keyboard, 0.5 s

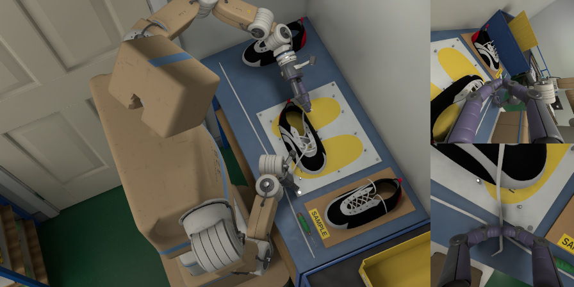R 32 1650 598, 18 98 12, 77 -6 -64, 0, tips 0 -8 130, 0 5 132. L 104 1449 769, 33 37 -87, -35 -81 -48, 0, tips 0 7 147, 0 -5 148. Base. Camera 1660, -11 90 41, 99 12 0

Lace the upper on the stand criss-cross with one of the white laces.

R> r13
